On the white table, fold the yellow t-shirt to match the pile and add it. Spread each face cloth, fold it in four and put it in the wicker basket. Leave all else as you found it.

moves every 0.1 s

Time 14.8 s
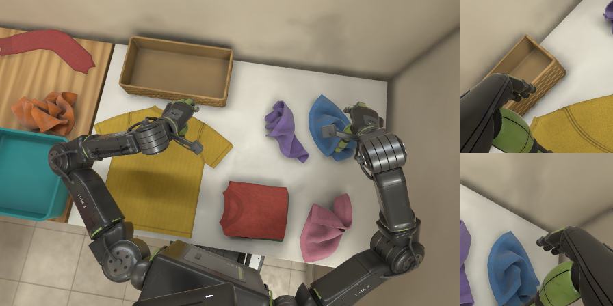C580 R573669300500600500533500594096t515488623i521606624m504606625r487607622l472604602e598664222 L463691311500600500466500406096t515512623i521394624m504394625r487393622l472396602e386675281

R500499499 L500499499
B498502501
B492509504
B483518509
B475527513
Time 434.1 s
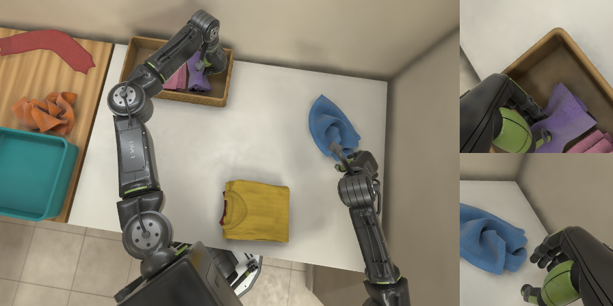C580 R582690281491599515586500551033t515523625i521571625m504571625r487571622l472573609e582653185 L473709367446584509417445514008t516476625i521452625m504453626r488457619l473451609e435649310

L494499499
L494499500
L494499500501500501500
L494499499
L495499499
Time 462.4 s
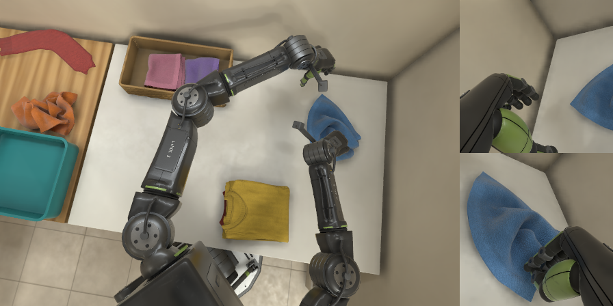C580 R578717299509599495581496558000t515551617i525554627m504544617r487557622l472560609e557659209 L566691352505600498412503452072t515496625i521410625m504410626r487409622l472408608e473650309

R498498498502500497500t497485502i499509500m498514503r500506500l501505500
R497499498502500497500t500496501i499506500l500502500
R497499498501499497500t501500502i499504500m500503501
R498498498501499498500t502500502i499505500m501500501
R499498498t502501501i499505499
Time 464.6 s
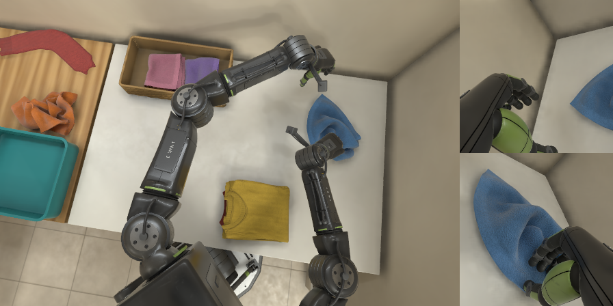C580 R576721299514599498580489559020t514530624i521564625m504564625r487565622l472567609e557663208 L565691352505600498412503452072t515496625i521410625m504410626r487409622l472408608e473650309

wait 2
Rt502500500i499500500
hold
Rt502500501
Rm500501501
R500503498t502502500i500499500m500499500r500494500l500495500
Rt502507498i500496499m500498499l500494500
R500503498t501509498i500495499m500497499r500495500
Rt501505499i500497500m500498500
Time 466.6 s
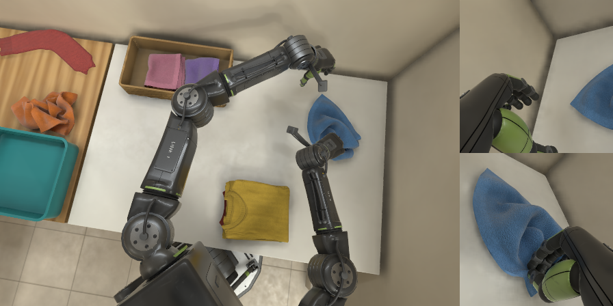C580 R577721299515599498580489559000t516546620i521558624m504556623r487555622l472556609e557663208 L565691352505600498412503452072t515496625i521410625m504410626r487409622l472408608e473650309

R501503499t505534477i498475488m500488495r500498500l500498500
R501503499t506534477m501488495r500498500
R501503499t506535476l500498500
Ri498474487
Rm501489495r500499500
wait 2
Rt506536476m501489495l500499500
R500502498
hold
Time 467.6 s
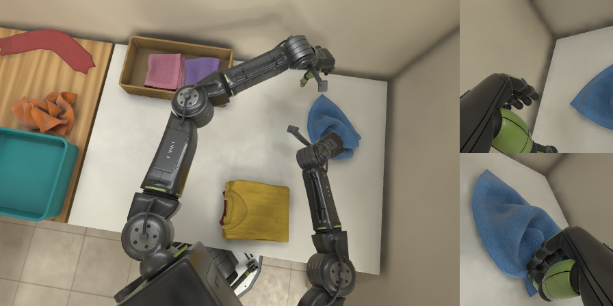C580 R578721300515599498580489559000t517546621i522557625m504554624r487552622l472553609e556663209 L565691352505600498412503452072t515496625i521410625m504410626r487409622l472408608e473650309

Ri498473487m501488495r500499500
hold
Rt506536475l500499500
R500503497t506536475i498472486m502487494r500499500
L501499498t500491500i500511500m500511500r500510500l500511501
R500501497i498471486r500499500l500499500 L503501498501501500500t500490500i500512500m500512500r500511500l500512501
R500499497501501502500t506535475r500499500 L505503498t500490500i500511500m500512500r500511500l500511500
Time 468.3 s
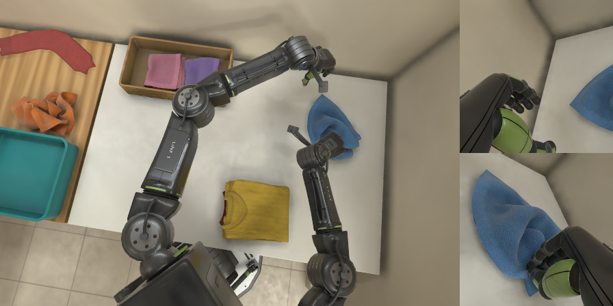C580 R578721300515599498580489559000t517548620i522557626m502552624r487550622l472552609e556663209 L566692351505600499412504453053t515488625i521420625m504420626r487419622l473420610e474651309

R500497497503501503500i497471485r500499500 L508505497500502501500t500490500i500512500m500512500r500512500l500510499
R500494497504501504500t506536475m503489494r500499500l501499500 L510506495t500491500i500505500m500506500r500507500l500504500
R500492497504501504500i497471485 L512507494501502500500t500491500i500505500m500506500r500506500l500505500
R500491496504501504500 L511508494502502500500t500497499i500504499m500503499r500503500
R500491497504501504500 L511509494501503500500t501483495i500513497m500508498
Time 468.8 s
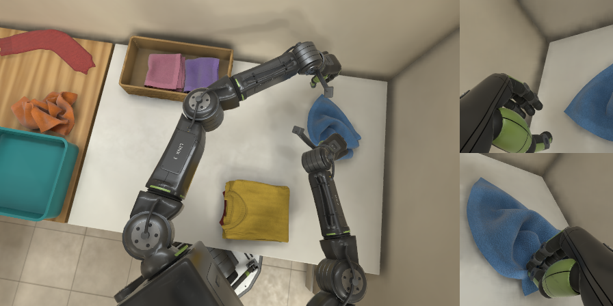C580 R578718299508600505582491557000t517548621i522557626m503552625r487549622l473550609e561662205 L572696350504600500410503456031t516477624i521431625m504431625r487429622l473428609e480652307

R500491497504501504500 L511510494t500493498i500503499m500502499
R500492497505500504500 L512510493501502500500t501483496i500506499m500504499
R501493496505500504500 L512510492501502500500t499508503i500494502m500497501
R501494495505501504500 L511510492501502500500
R500494495504501504500 L510511492501502500500
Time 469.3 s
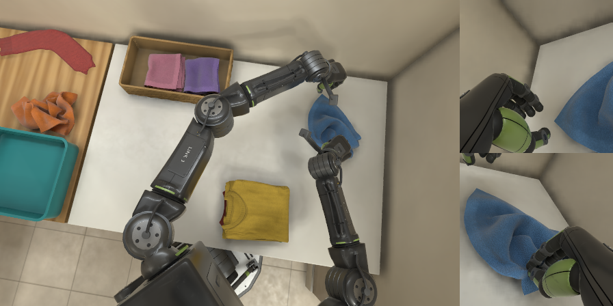C580 R578715298501599513583492556000t517549621i522557626m503552625r487549622l473550609e567662201 L578702347503600500409503459025t515472624i521432625m504432625r487430622l473428609e486655304

R501494495504501504500 L508511493501502500500t500504500
R500495496505501504500 L507512493
R500497496505502504500m502488493 L506513494501501500500
R500497496504502503500 L505513494501502500500
R501497496503502503500 L502512495
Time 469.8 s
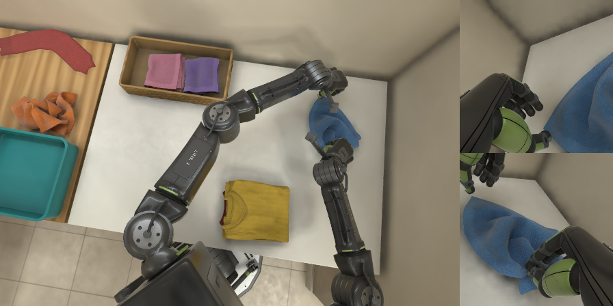C580 R578713297495598521585494552000t518549621i523557626m508553626r487549622l473550609e571664197 L582710345503600502407503463030t515476624i521431626m504431625r487430622l473428609e491658301

R500497497503501503500 L501510496500501500500
R500498498502501502500 L501506497
R500499498501501501500 L500503497
hold
L499499498
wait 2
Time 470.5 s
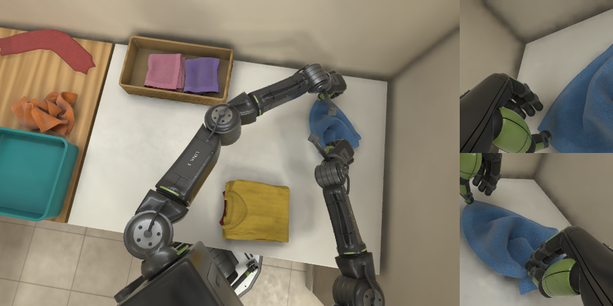C580 R578713297492597523586495551000t518549621i523557626m508553626r487549622l473550609e572665195 L583713344503600501407503463030t515476624i521431626m504431625r487430622l473428609e492660300

L499501498
L498505498
L498508497
L498509497
L498509497
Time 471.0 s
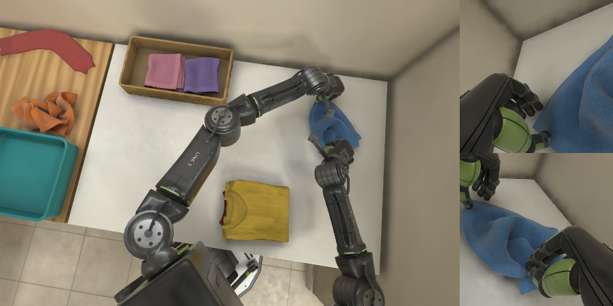C580 R578713297492597523586495551000t518549621i523557626m508553626r487549622l473550609e572665195 L582717344503600501407503463030t515476624i521431626m504431625r487430622l473428609e491662300

L497509498
L497508498
L498505498
L499503498
hold
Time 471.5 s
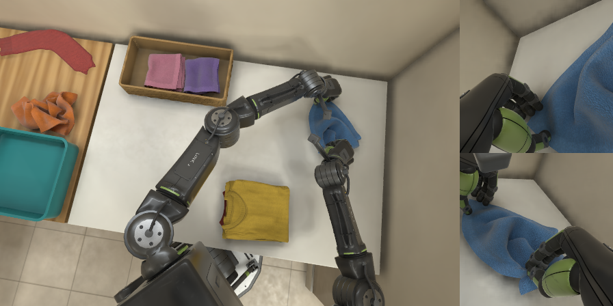C580 R578713296492597523586495551000t518549621i523557626m508553626r487549622l473550609e572665195 L582720343504600502407504463030t515475624i521430626m504431625r487430622l473428609e491664299

Lt500501501i501501500
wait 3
Lm500499500
L499502498
hold
hold
R500498499 Lt500495500i499506500m500504501r500506500l500505500
Lt500494500m500504500
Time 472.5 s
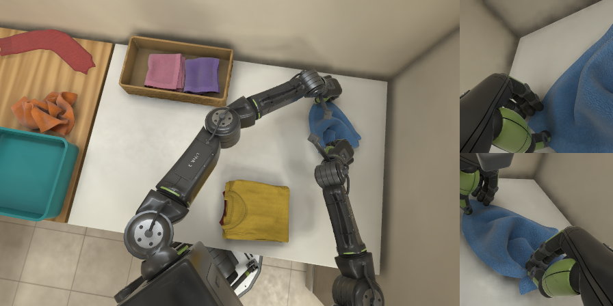C580 R578713297492597523586495551000t518549621i523557626m508553626r487549622l473550609e572665195 L582720343503600501407504463028t515475625i521432626m504431625r487431622l473429609e492664299

Li500506500m500505500r500506500l500505500
Lt501494500i500506500m500506500r500506500l500505500
Lt501494500i500506500r500506500l500505500
Lt500494500i500507500m500505500r500506500l500505500
Lt500494500i500507500m500506500r500506500l500505500
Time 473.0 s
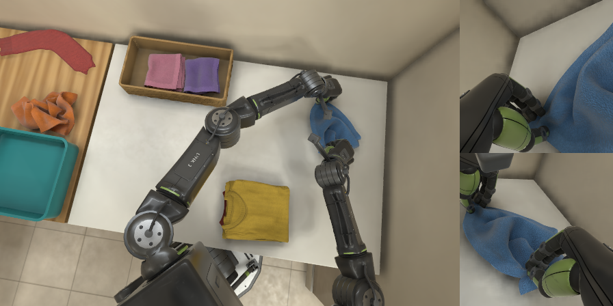C580 R578713297492597523586495551000t518549621i523557626m508553626r487549622l473550609e572665195 L582720343503600501407504463014t515468625i521441626m504439626r487440622l473437609e491664299

Lt500493499i500507499r500506500l500505500
Lt500493499i500508499m500506500r500506499l500505500
Li500507498m500506499r500506499l500505500
Lt500497499i500507498m500507499r500506500l500505500
Li500504499m500507499l500505500
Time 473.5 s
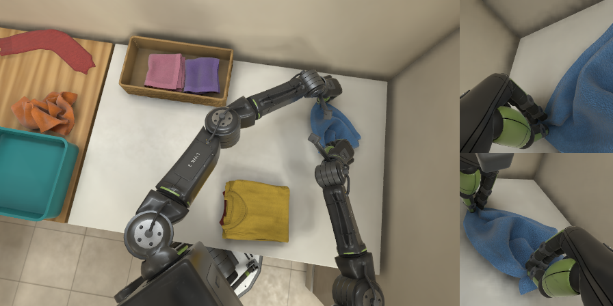C580 R578713297492597523586495551000t518549621i523557626m508553626r487549622l473550609e572665195 L582720343504600502407504463004t515466626i521450626m504445626r487451622l472446609e492664299

Lm500507499l500505500
L497502498t501487497i499506498m500504498
Lt503468487i498517493m501508495
Lt507452473i496526486m502512491
Lt508448467i497529483m502515491
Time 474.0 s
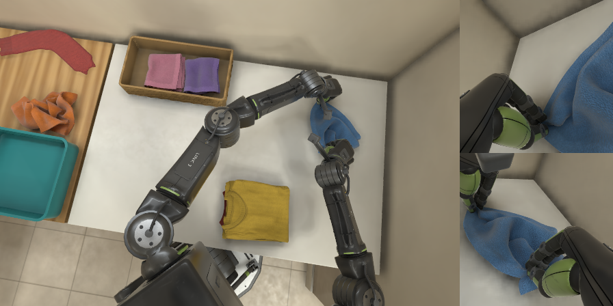C580 R578713297492597523586495551000t518549621i523557626m508553626r487549622l473550609e572665195 L582720343504600501407504463001t515465625i520450625m506449625r487453622l472451609e491664299

hold
L499502498
hold
L499502499i496530483
hold
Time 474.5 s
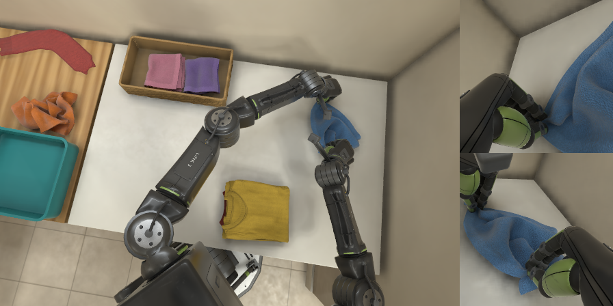C580 R578713297492597523586495551000t518549621i523557626m508553626r487549622l473550609e572665195 L582720343503600501407504463000t515464625i521449626m502451624r487453622l473451609e491664299

hold
Lt508449467m503513493
L499503498
hold
L499502498
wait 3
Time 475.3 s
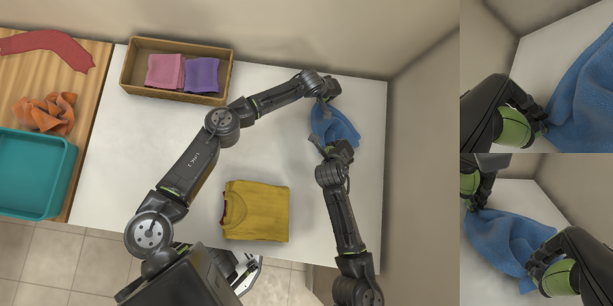C580 R578713297492597523586495551000t518549621i523557626m508553626r487549622l473550609e572665195 L582720343503600501407504463000t515464625i522449626m504450625r487453622l473451609e491664299

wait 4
R500496498 L499499498
R500493498 L499495498499500500500
R500489498 L499490498
R500486497e504489499 L499484498
R501482496e506483498 L498479498499500499500
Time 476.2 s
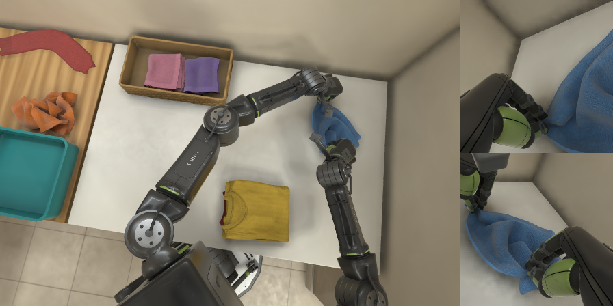C580 R578710296492597523586495551000t518549621i523557626m508553626r487549622l473550609e573662195 L582718343503600500407503463000t515464625i522449626m504450625r487453622l473451609e490662300

R501480495e506482498 L498477498
R502478494e506484496 L498474498498501500500
R503476493e506485496 L499471498498501500500
R504474491500499500500 L498470496498500499500
R504473490500498500500 L497468494498499499500
